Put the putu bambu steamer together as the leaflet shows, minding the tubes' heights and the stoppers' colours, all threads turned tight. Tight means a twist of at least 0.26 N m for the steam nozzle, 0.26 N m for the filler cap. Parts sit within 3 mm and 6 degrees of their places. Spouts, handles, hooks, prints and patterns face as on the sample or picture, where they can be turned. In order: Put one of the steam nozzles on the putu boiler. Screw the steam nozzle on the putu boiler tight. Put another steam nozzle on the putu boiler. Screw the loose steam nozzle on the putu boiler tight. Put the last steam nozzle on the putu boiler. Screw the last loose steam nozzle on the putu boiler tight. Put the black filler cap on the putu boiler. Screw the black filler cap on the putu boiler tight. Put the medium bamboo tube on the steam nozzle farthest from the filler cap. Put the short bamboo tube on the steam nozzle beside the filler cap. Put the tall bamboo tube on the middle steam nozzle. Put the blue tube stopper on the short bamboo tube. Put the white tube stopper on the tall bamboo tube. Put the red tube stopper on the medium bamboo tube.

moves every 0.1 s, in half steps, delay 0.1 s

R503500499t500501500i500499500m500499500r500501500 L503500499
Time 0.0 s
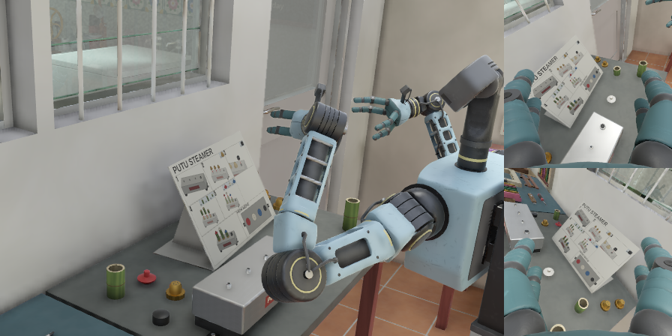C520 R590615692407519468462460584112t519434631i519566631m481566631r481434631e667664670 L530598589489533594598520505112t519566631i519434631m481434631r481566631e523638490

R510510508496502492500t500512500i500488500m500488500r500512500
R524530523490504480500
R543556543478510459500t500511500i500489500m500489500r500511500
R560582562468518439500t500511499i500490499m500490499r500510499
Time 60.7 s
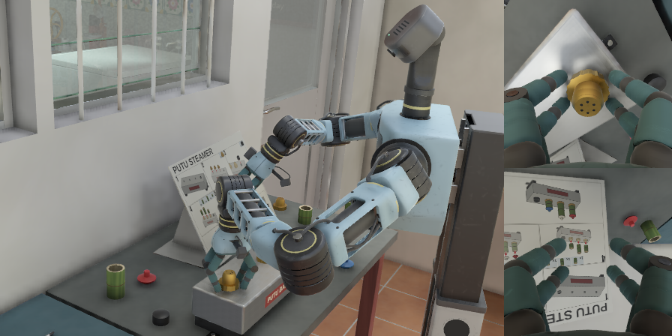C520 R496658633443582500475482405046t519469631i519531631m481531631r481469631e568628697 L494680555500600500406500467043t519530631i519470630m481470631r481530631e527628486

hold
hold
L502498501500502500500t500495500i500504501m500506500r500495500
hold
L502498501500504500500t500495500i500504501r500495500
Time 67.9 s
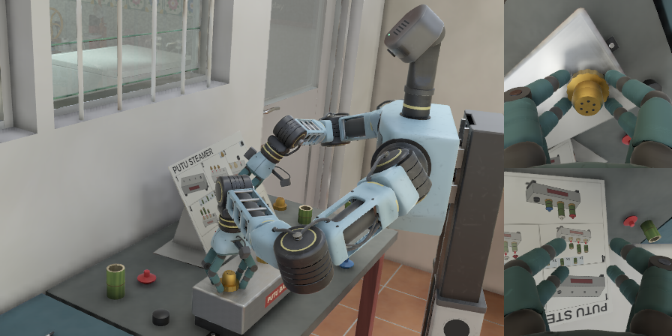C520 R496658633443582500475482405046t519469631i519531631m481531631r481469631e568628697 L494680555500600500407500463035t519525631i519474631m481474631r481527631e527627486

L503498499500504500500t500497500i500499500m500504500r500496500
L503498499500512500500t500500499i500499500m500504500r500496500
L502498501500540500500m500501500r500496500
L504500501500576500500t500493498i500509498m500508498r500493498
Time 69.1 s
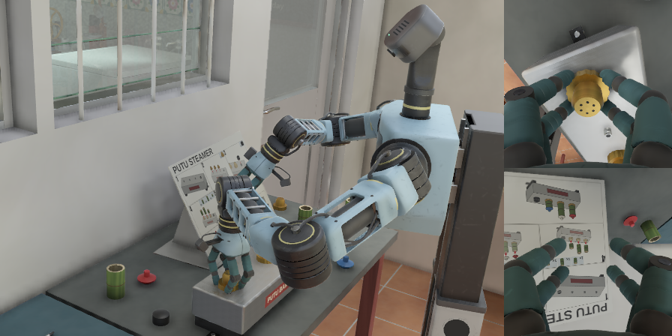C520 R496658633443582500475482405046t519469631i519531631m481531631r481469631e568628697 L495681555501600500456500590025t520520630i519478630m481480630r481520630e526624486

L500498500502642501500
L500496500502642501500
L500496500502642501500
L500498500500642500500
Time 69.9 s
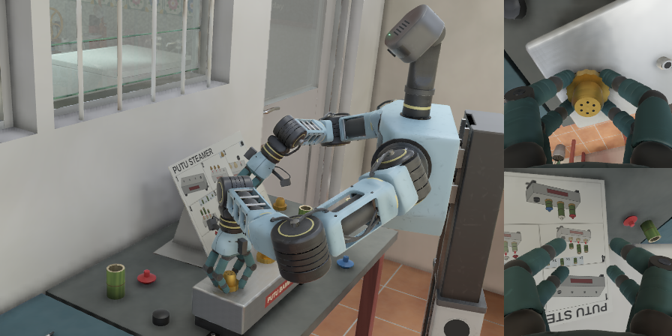C520 R496658633443582500475482405046t519469631i519531631m481531631r481469631e568628697 L495681555500600500590501543025t520520630i519478630m481480630r481520630e525621485

L501496503502642501500
L501498503500642500500
L501496503500642500500
L501496503500634500500
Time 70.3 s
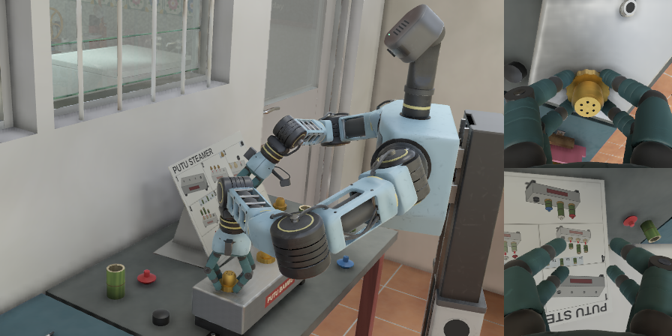C520 R496658633443582500475482405046t519469631i519531631m481531631r481469631e568628697 L494681555499600500594501466025t520520630i519478630m481480630r481520630e525619485

L501496503501598498500
hold
L501496503500522500500
L503496503500506500500
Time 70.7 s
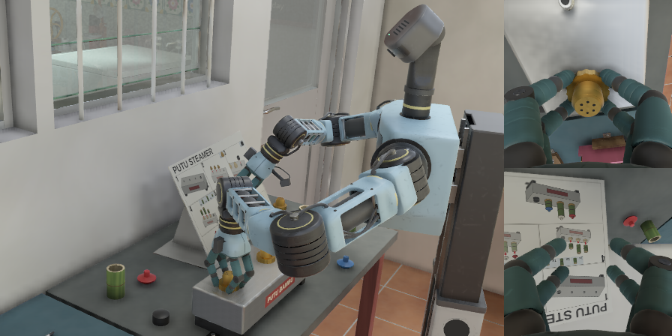C520 R496658633443582500475482405046t519469631i519531631m481531631r481469631e568628697 L494681555500600501571501430025t520520630i519478630m481480630r481520630e524619485

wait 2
Lt499486495i501523491m501523490r501478491
L501496503500498500500t500499500i500499500m500499500r500499500
L501496503500496500500t500502500i500498500m500498500r500502500
L504496501500488500500t500503500i500496500m500496500r500503500
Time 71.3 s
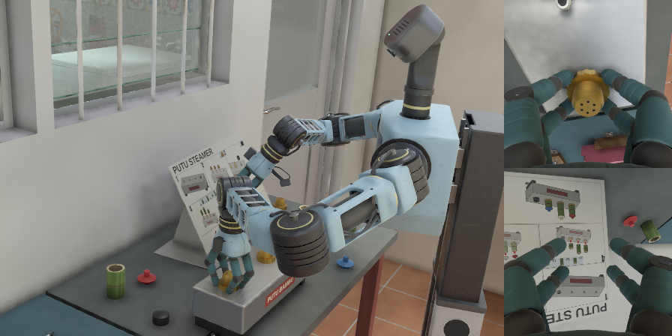C520 R496658633443582500475482405046t519469631i519531631m481531631r481469631e568628697 L494681555500600501571501430030t520522630i519476630m481478630r481523630e524618485

L504496501500452500500t499506500i500495500m500494500r500505500
L504496501500412500500t499507500i500494500m500493500r500507500
L502496501500378500500t499506501i500494501m500493501r500507501
L502498501500364500500t499502501i500498501m500497501r500506501
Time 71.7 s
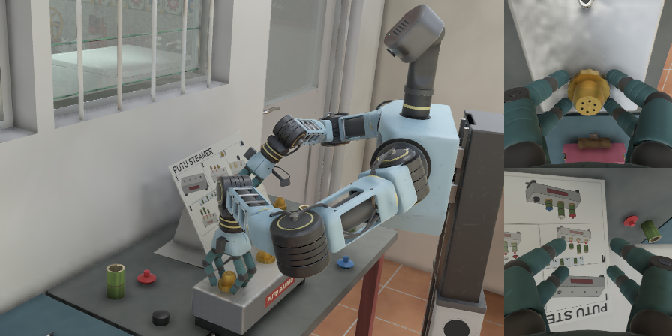C520 R496658633443582500475482405046t519469631i519531631m481531631r481469631e568628697 L494680555500600500592501461042t519529630i519470631m481471630r481529631e525619485

L502500501500360500500r500502501
L502500501500360500500i500501500e499506504
L502500501500360500500r500499500
L502498501500358500500
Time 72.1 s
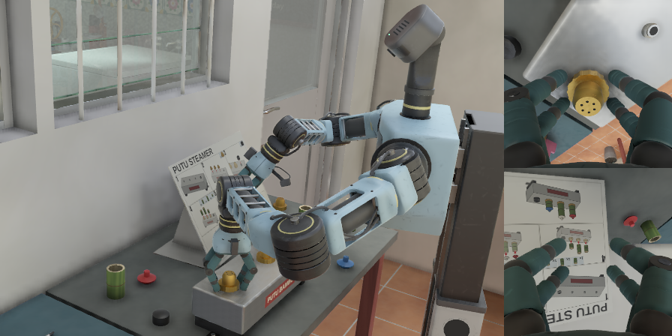C520 R496658633443582500475482405046t519469631i519531631m481531631r481469631e568628697 L494680555500600500593500537043t519529631i519470631m481470631r481531631e525620485

L502498501500358500500
L503498499500358500500
L503500499500360500500
L503500499500360500500
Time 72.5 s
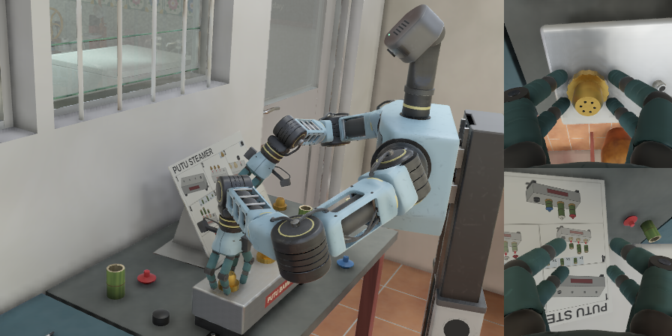C520 R496658633443582500475482405046t519469631i519531631m481531631r481469631e568628697 L494680555500600500548500588043t519529631i519470631m481470631r481530631e525622485

L502500501498360499500
L502498501498358499500
L502498501498358499500
L502498501499358502500e499504504
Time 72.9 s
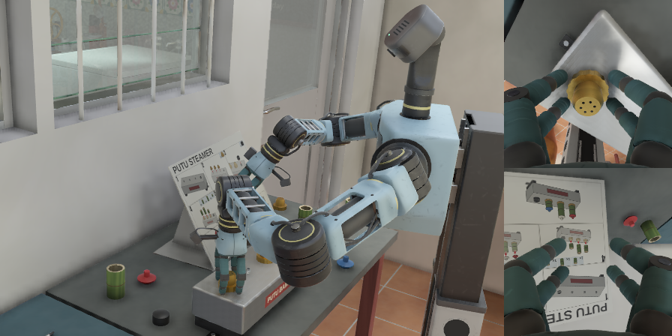C520 R496658633443582500475482405046t519469631i519531631m481531631r481469631e568628697 L494680555501600500463500593043t519529631i519470631m481470631r481530631e526624486

L504500501499360502500
L502498501499360502500
L503498499500360500500
L503498499500358500500
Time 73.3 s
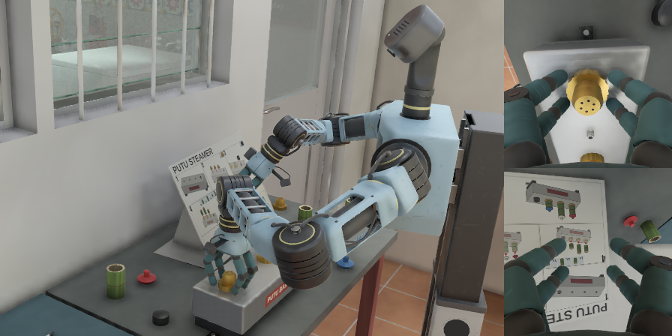C520 R496658633443582500475482405046t519469631i519531631m481531631r481469631e568628697 L494680555500600500412500548043t519529631i519470631m481470631r481530631e526624486

L503500499500358500500
L502500501500366500500
L502500501500402500500
hold
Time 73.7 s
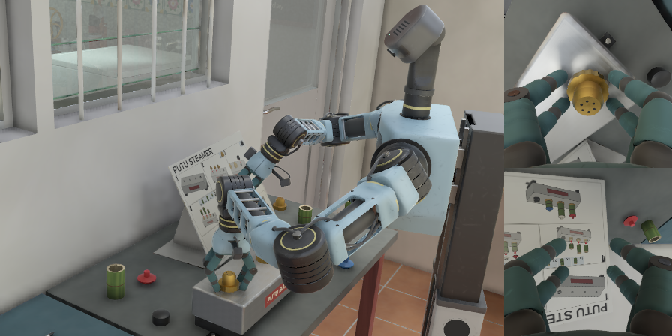C520 R496658633443582500475482405046t519469631i519531631m481531631r481469631e568628697 L494680555500600500403500474043t519529631i519470631m481470631r481530631e527626486

hold
hold
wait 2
Lt500495500i500505500m500505500r500495500
L502498501500502500500
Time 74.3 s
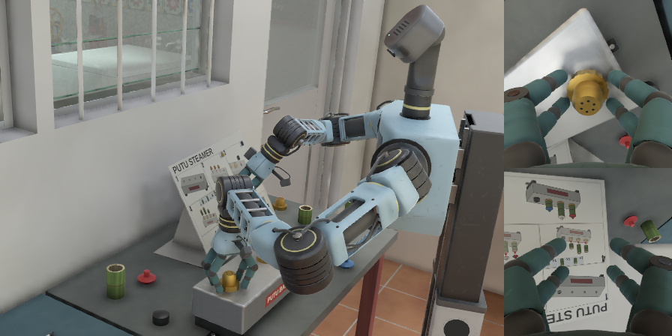C520 R496658633443582500475482405046t519469631i519531631m481531631r481469631e568628697 L494680555500600500409500459043t519529631i519470631m481470631r481530631e527627486

L502498501500504500500t500495500i500505500m500505500r500495500
Lt500495500i500505500m500505500r500494500
L502500501500504500500t500495500i500501500m500505500r500494500
L502500501500510500500t500500499m500505500r500494500
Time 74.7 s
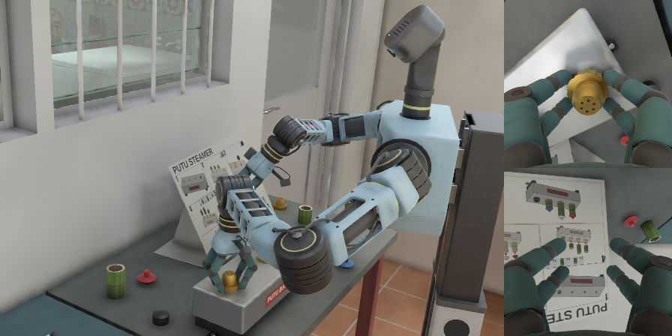C520 R496658633443582500475482405046t519469631i519531631m481531631r481469631e568628697 L494680555500600500408500461033t519524631i519474631m481475631r481525631e527627486

L504500501500540500500t500493498i500511497m500510497r500490497
L504500501500576500500t500482493i500530488m500528488r500473488
L502500501500610500500t500477490i500535483m500533483r500466483
L502498501500628500500t500477490i500535483m500534483r500466482
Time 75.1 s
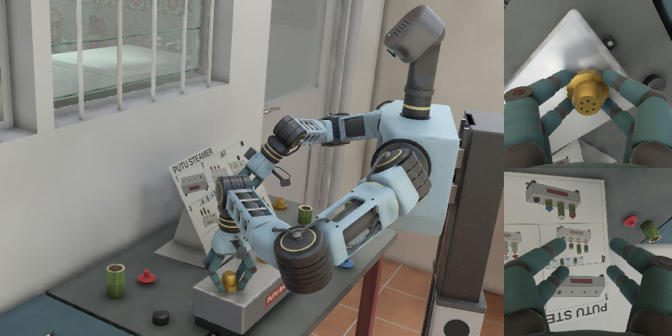C520 R496658633443582500475482405046t519469631i519531631m481531631r481469631e568628697 L494680555500600500401500484028t519521630i519478631m481479631r481522631e526627486

L502498501500638500500t499475489i500537480m500537480r500463480
L503498499500642500500t499473487i500541476m500540476r500460476
L503496499500642500500t499472486i500542474m500541474r500459474
L502496501502642501500
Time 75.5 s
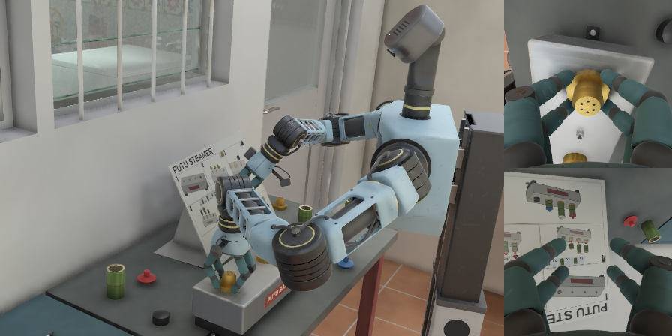C520 R496658633443582500475482405046t519469631i519531631m481531631r481469631e568628697 L494680555501600500412501548026t520520630i519478630m481480630r481520630e526625486

L502496501502642501500
L502496501502642501500
L502496501502644501500
L502496501500644500500
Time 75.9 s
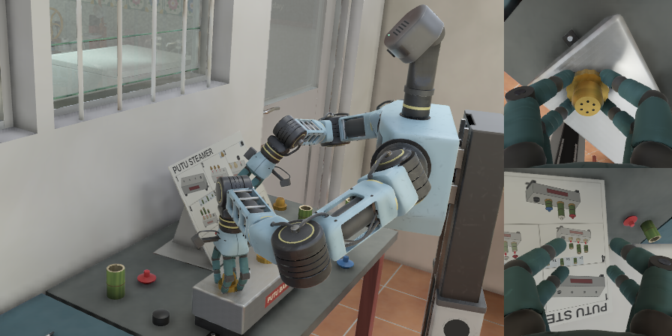C520 R496658633443582500475482405046t519469631i519531631m481531631r481469631e568628697 L495681555500600500482500598025t520520629i519478630m481480630r481520630e525623486

L500496500502644501500e494482498
L500496500502642501500
L500496500502642501500
L502496501502642501500
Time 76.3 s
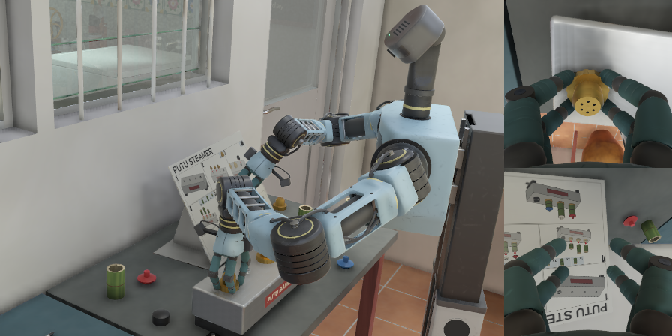C520 R496658633443582500475482405046t519469631i519531631m481531631r481469631e568628697 L495681555500600500550500587025t520520629i519478630m481480630r481520630e525622485

L502496501500642500500
L502496501500642500500
L501496503500644500500
L501496503500644500500
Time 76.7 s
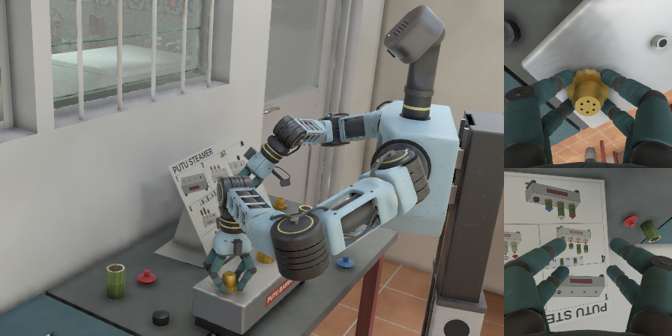C520 R496658633443582500475482405046t519469631i519531631m481531631r481469631e568628697 L495681555500600500597500526025t520520629i519478630m481480630r481520630e525620485

L501496503501644498500
L501496503501636498500
L502496501501598498500
L502496501500556500500
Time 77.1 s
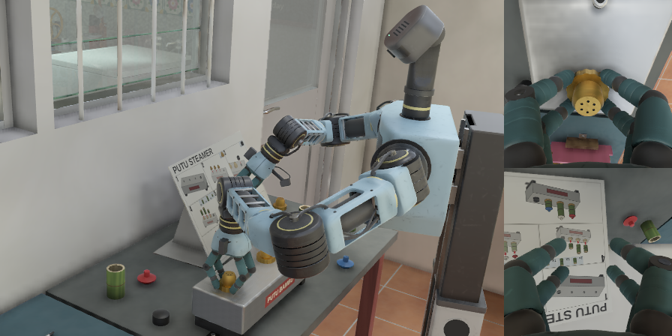C520 R496658633443582500475482405046t519469631i519531631m481531631r481469631e568628697 L494681555500600500586500449025t520520629i519478630m481480630r481520630e524619485

hold
Lt498478491i501536481m501535481r501465481
Lt498481493i501531485m501530485r501470485
Li501531485m501530485r501469485
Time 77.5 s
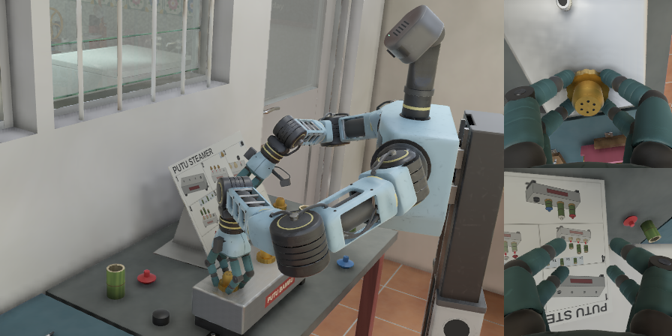C520 R496658633443582500475482405046t519469631i519531631m481531631r481469631e568628697 L494681555500600500571501430025t520520630i519478630m481480630r481520630e524619485

Lt499490497i501517494m501516494r501483494
L502496501500498500500t500499500i500501500m500501500r500499500
L504496501500496500500t500501500i500498500m500498500r500502500
Lt500503500i500496500m500496500r500503500
L502496501500474500500t500506500i500494500m500493500r500506500
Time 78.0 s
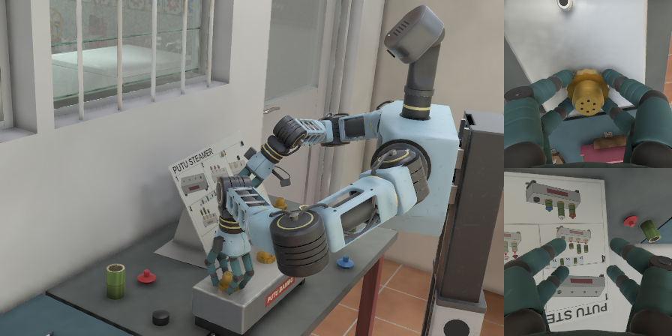C520 R496658633443582500475482405046t519469631i519531631m481531631r481469631e568628697 L494680555500600500572500430030t520523631i519476631m481478631r481523631e524619485

L502496501500434500500t499507500i500494500m500493500r500507500
L502496501500394500500i500494500m500494500r500507499
L504498501500372500500i500498500m500497500r500504500
L502500501500364500500m500499500r500501500e499504502
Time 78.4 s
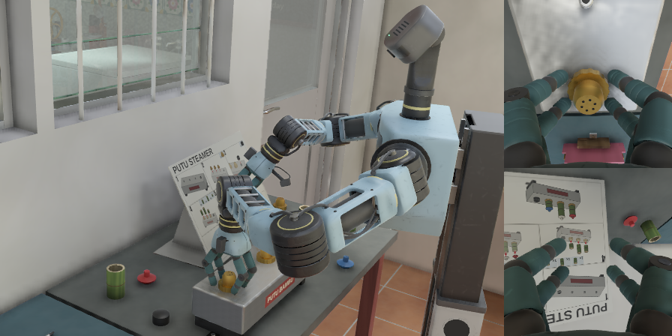C520 R496658633443582500475482405046t519469631i519531631m481531631r481469631e568628697 L494680555500600500588500453043t519529630i519470631m481471631r481529631e524619485

L502500501500362500500
L502500501500362500500r500499500
L502498501500362500500
L503498499500362500500
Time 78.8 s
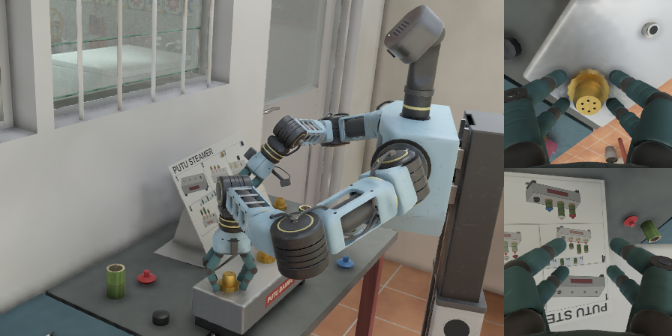C520 R496658633443582500475482405046t519469631i519531631m481531631r481469631e568628697 L494680555500600500596500527044t519530630i519470631m481470631r481530631e524620485

L503498499500360500500
L503500499500360500500
L502500501497360501500
L502500501497362501500
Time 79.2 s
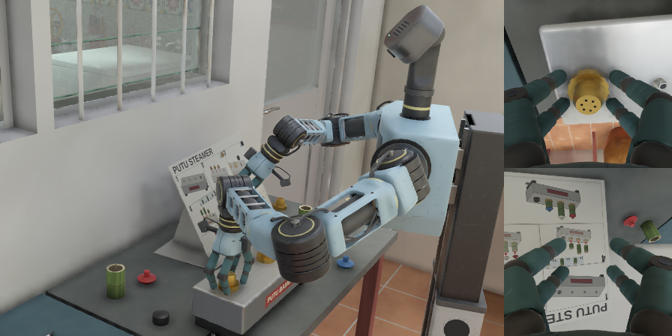C520 R496658633443582500475482405046t519469631i519531631m481531631r481469631e568628697 L494680555500600500550500587044t519530630i519470631m481470631r481530631e525622485

L502498501498362499500
L502498501500362500500
L504498501500360500500
L502498501499360502500e501506503
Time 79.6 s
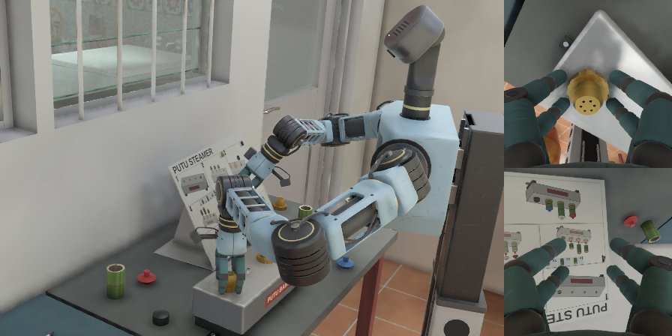C520 R496658633443582500475482405046t519469631i519531631m481531631r481469631e568628697 L494680555500600500466500594044t519530630i519470631m481470631r481530631e526624486

L502500501500362500500
L502500501500362500500
L502500501500362500500
L503500499498360499500
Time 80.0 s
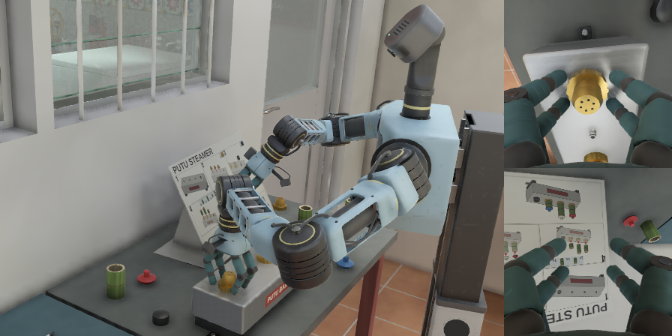C520 R496658633443582500475482405046t519469631i519531631m481531631r481469631e568628697 L494680555500600500415500552044t519530630i519470631m481470631r481530631e526625486

L503498499498360499500
L502498501500362500500
L502498501500362500500
L502498501500384500500
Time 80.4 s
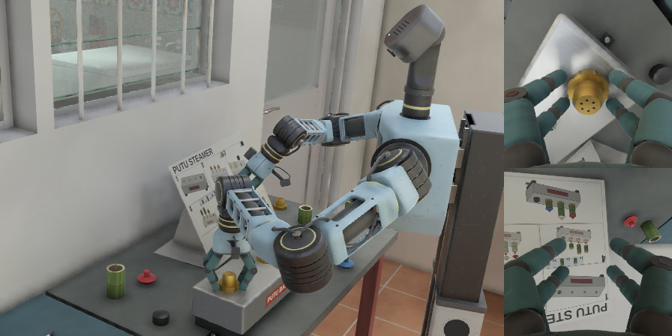C520 R496658633443582500475482405046t519469631i519531631m481531631r481469631e568628697 L494680555500600500405501468044t519530630i519470631m481470631r481530631e527627486

L502500501500424500500
hold
hold
hold
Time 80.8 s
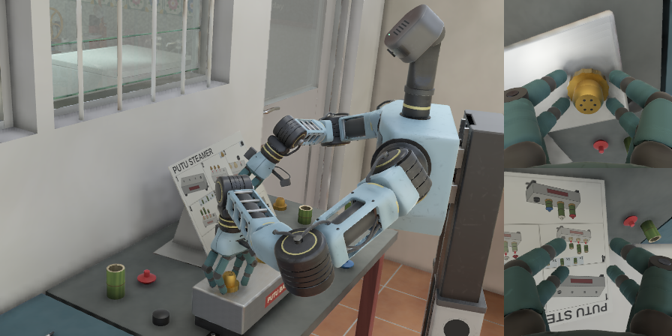C520 R496658633443582500475482405046t519469631i519531631m481531631r481469631e568628697 L494680555500600501426501433044t519530630i519470631m481470631r481530631e527628486

L503498499
Lt500496500i500504500m500505500r500495500
L503498499500502500500
Lt500496500i500505500r500495500
L502498501500504500500t500496500i500504500m500504500r500495500
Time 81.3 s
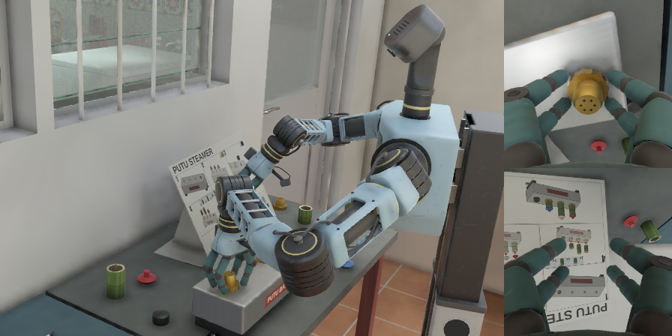C520 R496658633443582500475482405046t519469631i519531631m481531631r481469631e568628697 L494680555500600501427501432038t519527631i519472631m481474631r481527631e527628486

L502498501500504500500t500496500i500504500m500504500r500495500
L502500501500506500500t500496500i500504500m500504500r500495500
L502500501500510500500t500501500i500500501m500501500r500499500
L502500501500540500500t500490497i500517495m500518495r500482494
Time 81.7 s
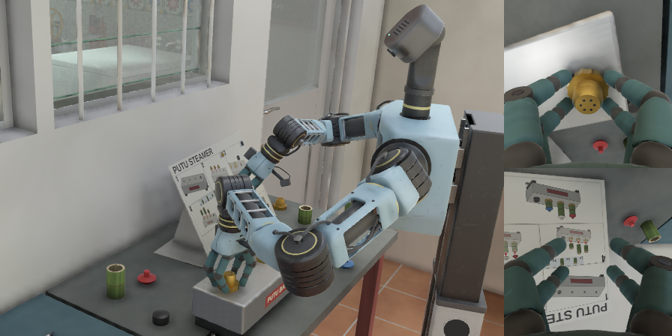C520 R496658633443582500475482405046t519469631i519531631m481531631r481469631e568628697 L494680555501600501425501434033t519524631i519475631m481476631r481524631e527628486

L502500501500576500500t500478491i500534484m500534484r500466483
L502500501499612502500t500470485i500543473m500543473r500456472
L502498501499632502500t499472486i500541474m500541474r500458473
L502498501499640502500t499474488i500541475r500459474e492482497
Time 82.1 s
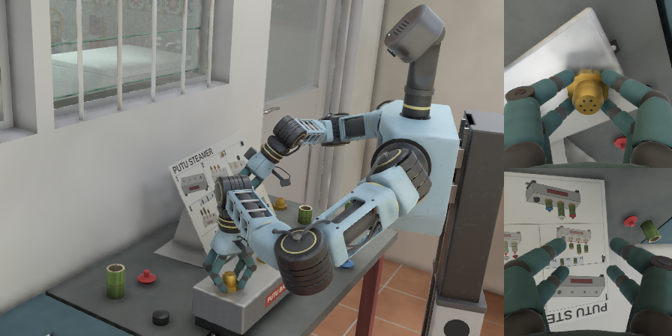C520 R496658633443582500475482405046t519469631i519531631m481531631r481469631e568628697 L494680555501600500405501470025t520521629i519479630m481480630r481520630e527627486

L503496499500644500500
L502496501500644500500
L502496501500646500500
L502498501502646501500
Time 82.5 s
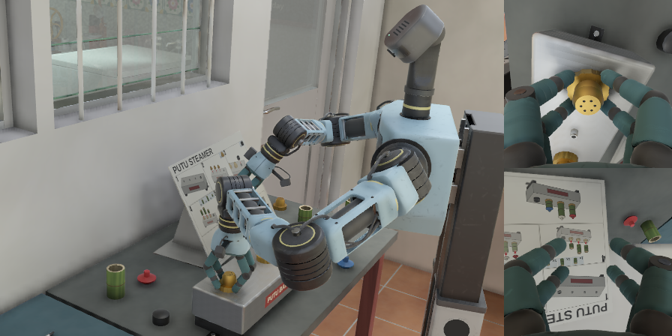C520 R496658633443582500475482405046t519469631i519531631m481531631r481469631e568628697 L495680555501600500408501538025t520521629i519479630m481480630r481520630e526625486

L502498501502646501500
L502498501502646501500
L502496501502646501500
L502496501502646501500
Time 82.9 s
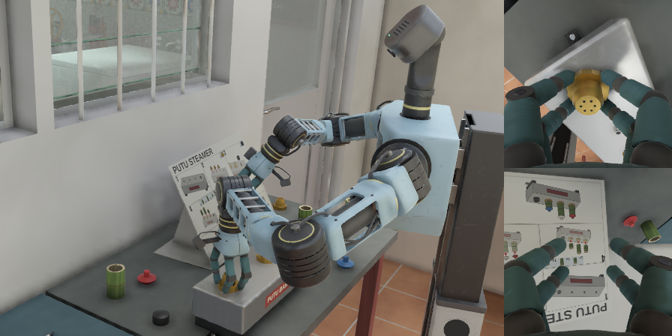C520 R496658633443582500475482405046t519469631i519531631m481531631r481469631e568628697 L495681555501600500464500593025t520521629i519479630m481480630r481520630e525623486

L502496501502646501500
L502498501502644501500
L502498501502644501500
L502496501502646501500
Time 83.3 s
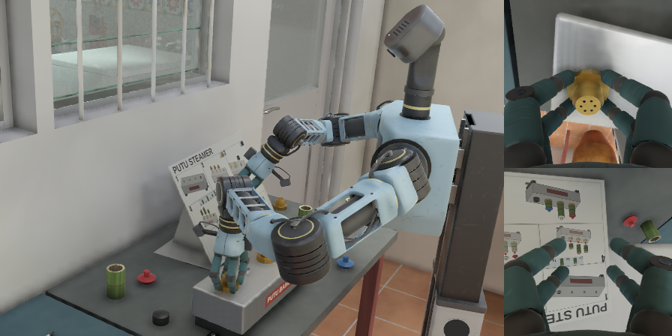C520 R496658633443582500475482405046t519469631i519531631m481531631r481469631e568628697 L495681555500600500552500586025t520521629i519479630m481480630r481520630e525622485

L501496503500646500500
L501496503500646500500e494484500
L501496503500646500500
L502496501502646501500
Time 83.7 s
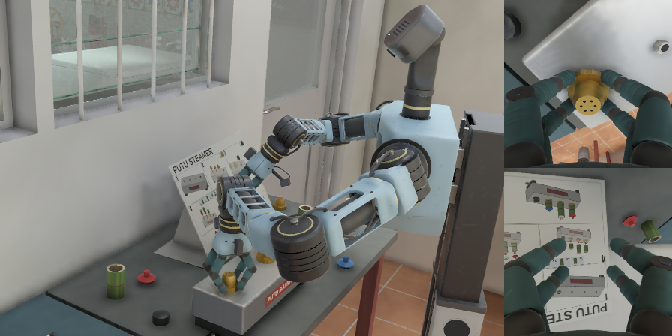C520 R496658633443582500475482405046t519469631i519531631m481531631r481469631e568628697 L494681555500600500595500531025t520521629i519479630m481480630r481520630e525621485

L502496501501638498500
L502496501501602498500
L505496504501564498500
L508496507500534500500t493474487i500543473m500532479r500462476
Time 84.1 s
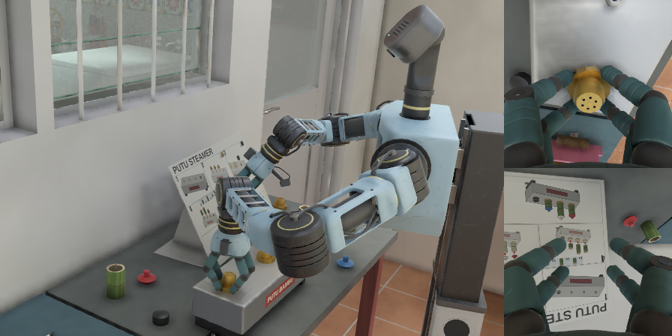C520 R496658633443582500475482405046t519469631i519531631m481531631r481469631e568628697 L494681554500600500593500463027t525520629i519477631m481486629r481518630e525619485

hold
hold
hold
R512500527501498498500t500491500i500508500m500509500r500492500 Lt496485494i500525490m500518491r500478490
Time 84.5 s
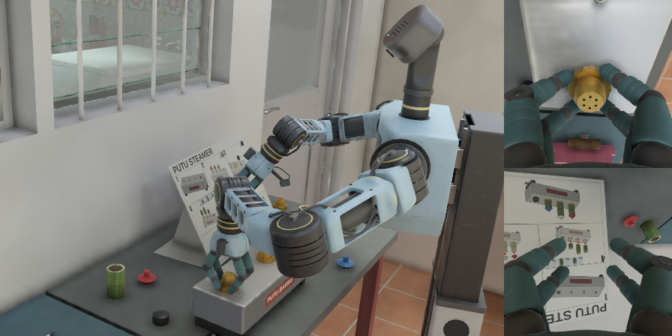C520 R496658633443582500475482405046t519469631i519531631m481531631r481469631e568628697 L494681555500600501590500456025t526519629i519477630m481486629r481519630e524618485

R524502556504494495500 Lt500501500i500501500m500501500r500501500
R536506594508488490500t500493500 Lt500502500i500498500m500498500r500502500
R547510621511482485500e596450561 L508492507t498505500i500497500m500496500r500504500
R554512638513478481500 L510470508t496511501i500492500m500486500r500508500
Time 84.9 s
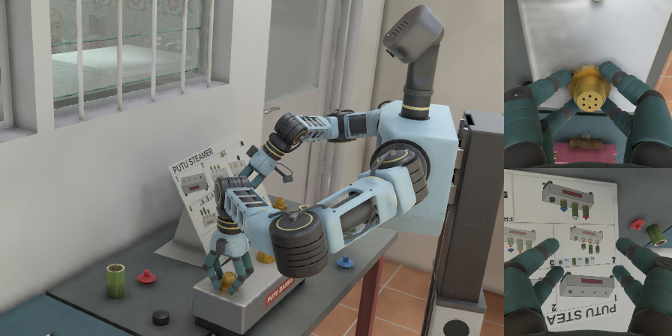C520 R500659644447585500479487403062t519461631i519539631m481539631r481462631e578624704 L494680554500600501588500453029t528519629i519473631m481485630r481522630e524618485

R554512644513476479500 L507440504499506504500t494514502i500491500m500482501r500509501
R555510640513476479500 L494404492499496516500t494512501m500481501r500507501
R550512635511476478500 L476390465497482528500t495504501i500499500m500492501
R545510624511478480500 L452404429498472539500t497500500i500503500m500499500
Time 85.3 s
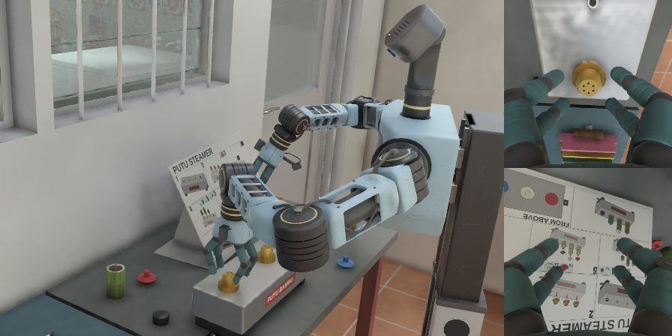C520 R508661665455589500490494401062t519461631i519539631m481539631r481461631e592616710 L494671555496600500588504452050t522533631i519466631m481468631r481530631e524616484

R543510617511478480500 L432432400500466546500t498498500i500503500m500502500
R542508615511476480500 L417462380502464551500
R543508613511476480500 L411480374505464554500
R542508615511476480500 L410488371505466554500
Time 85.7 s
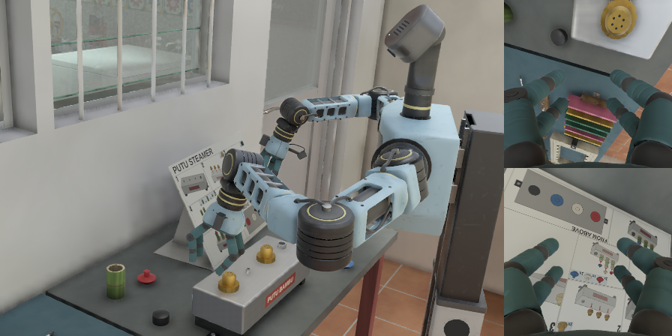C520 R516663686467594499505501400062t519461631i519539631m481539631r481461631e607607712 L480659537468595498591530471046t519531631i519468631m481469631r481531631e536609472

R544510616509476480500 L411492374507468551500
R543510617509474480500 L424494393507474542500
R543510617507474479500 L442496415506482532500
R545512620506474481500 L466498449
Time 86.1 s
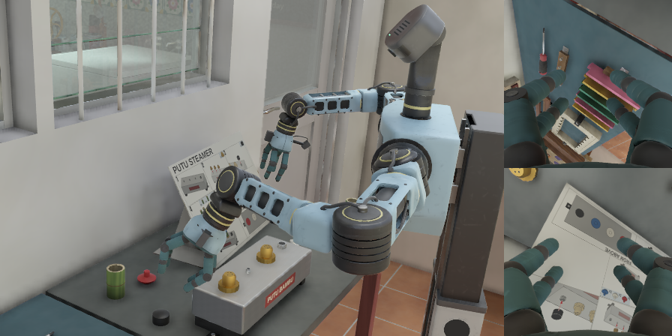C520 R522665703476597499517503402062t519461631i519539631m481539631r481461631e611605711 L468658521448585495585551485046t519531631i519468631m481469631r481531631e546606467

R546516623506474481500
R546532623506474481500 L497500491
R542554615505474478500 L501500498499498502500
R535588592505474478500
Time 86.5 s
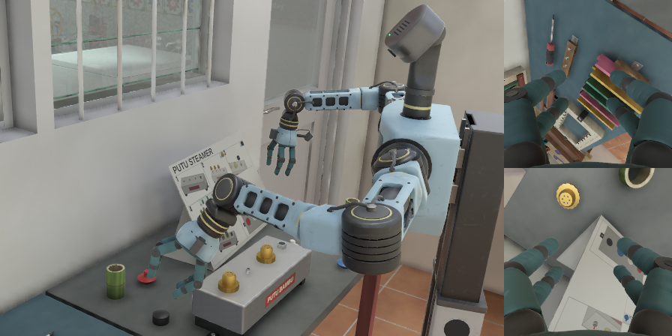C520 R530668722487599499532503405062t519461631i519539631m481539631r481461631e612604711 L464658516443582494582556488046t519531631i519468631m481469631r481531631e549605465

R525612565504474480500
R513612536503478484500
R508594515504484489500
R504560501
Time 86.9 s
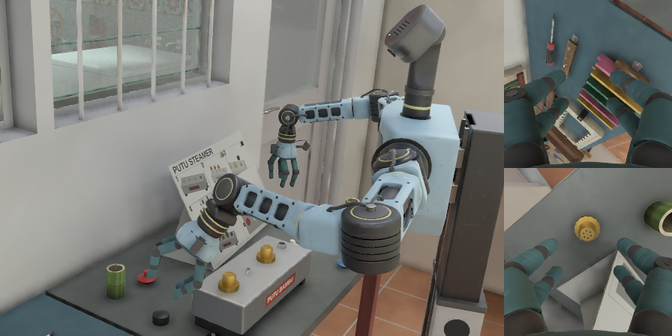C520 R534685733498600498544500410062t519461631i519539631m481539631r481461631e607610711 L464658516443582494582556489046t519531631i519468631m481469631r481531631e549605465

R503528499503496497500 L503498497
R501508496
hold
hold
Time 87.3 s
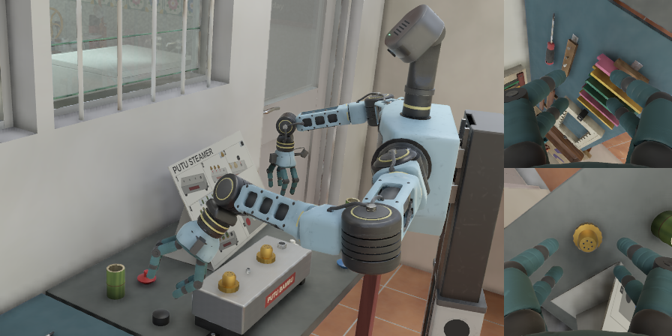C520 R534690733500600500547500412062t519461631i519539631m481539631r481461631e604613711 L464658516443582494582556489046t519531631i519468631m481469631r481531631e549605465

hold
hold
R503520499t500505500i500495500m500495500r500505500
R503542499
R503564499t500505500i500495500r500505500
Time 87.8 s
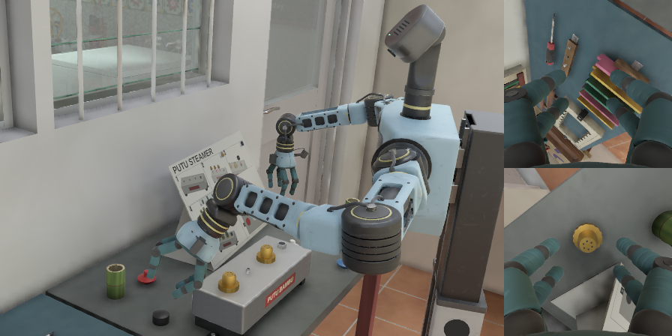C520 R534693733500600500547500412056t519464631i519536631m481537631r481464631e603614711 L464658516443582494582556489046t519531631i519468631m481469631r481531631e549605465

R502572501t500505500i500495500m500495500r500505500e478522495
R502564501502500501500t500505500i500495500m500495500r500505500
R503550499t500505500i500495500m500495500r500505500
R503532499t500505500i500495500m500495500r500505500
